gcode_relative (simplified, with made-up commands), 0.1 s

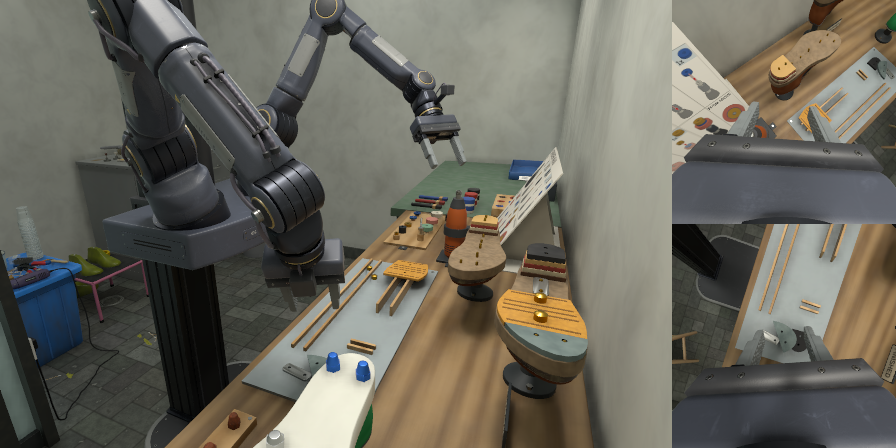R 449 -293 923, -11 44 -89, 92 39 7, 56. L 552 213 1064, 47 -46 -76, -70 -71 0, 70. Base. Camera 728 -788 1249, -41 85 -33, 90 43 -2

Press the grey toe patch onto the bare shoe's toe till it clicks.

T1 G91 G1 X3.8 Y-2.2 Z-19.0 A-1.9 B-1.8 C2.8 S56.4
T2 G91 G1 X-12.7 Y11.5 Z0.6 A-0.2 B-0.2 C4.1 S70.3
